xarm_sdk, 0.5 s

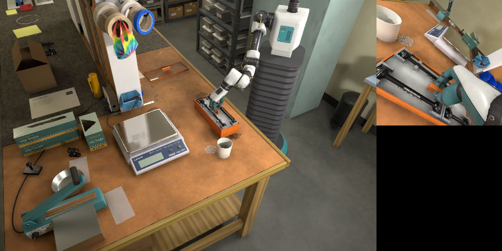R 665 -261 84, -1 -2 -100, 78 -63 1, 7, tips 14 37 124, 23 58 125, 6 59 125, -10 43 56, -22 42 51. Base. Camera 1864 63 1120, -67 -28 -69, -39 92 0
arm.set_servo_cartesian([665.0, -261.4, 84.4, 179.7, 1.3, 51.3])
arm.set_gripper_position(60)
arm.move_thumb(14.4, 36.7, 124.0)
arm.move_index(23.4, 58.5, 124.9)
arm.move_middle(6.1, 58.5, 124.8)
arm.move_ring(-10.4, 43.2, 55.6)
arm.move_little(-21.9, 41.6, 50.7)
base.move(0.0, 0.0, 0.0)

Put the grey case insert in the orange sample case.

arm.set_servo_cartesian([665.0, -262.1, 62.6, 179.6, 1.4, 51.3])
arm.set_gripper_position(0)
arm.move_thumb(15.7, 54.8, 117.0)
arm.move_index(21.9, 49.4, 121.4)
arm.move_middle(5.3, 49.9, 120.7)
arm.move_ring(-10.6, 43.5, 55.4)
arm.move_little(-21.5, 41.5, 50.6)
base.move(-0.1, 0.0, 0.0)
